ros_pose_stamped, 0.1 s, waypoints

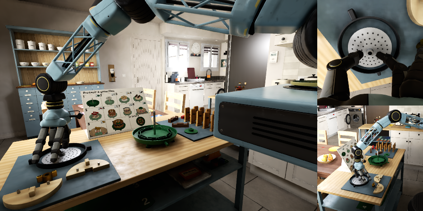R 783 436 54, -1 0 -100, -87 49 1, 36, tips 0 -32 175, 30 125 157, 0 28 178, -30 125 157. Camera 8 475 360, 79 -58 -19, -59 -81 -2
pose: {position: {x: 0.7831, y: 0.4361, z: 0.0537}, orientation: {x: 0.505, y: -0.863, z: -0.002, w: 0.003}}
gripper: {position: 0.0365}
thumb: {thumb_x: 0.0000, thumb_y: -0.0316, thumb_z: 0.1755}
index: {index_x: 0.0303, index_y: 0.1246, index_z: 0.1569}
middle: {middle_x: 0.0000, middle_y: 0.0282, middle_z: 0.1778}
ring: {ring_x: -0.0303, ring_y: 0.1246, ring_z: 0.1569}

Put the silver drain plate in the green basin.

pose: {position: {x: 0.7833, y: 0.4359, z: 0.0399}, orientation: {x: 0.504, y: -0.864, z: -0.001, w: 0.004}}
gripper: {position: 0.0208}
thumb: {thumb_x: 0.0000, thumb_y: -0.0276, thumb_z: 0.1745}
index: {index_x: 0.0303, index_y: 0.1227, index_z: 0.1583}
middle: {middle_x: 0.0000, middle_y: 0.0214, middle_z: 0.1758}
ring: {ring_x: -0.0303, ring_y: 0.1227, ring_z: 0.1583}
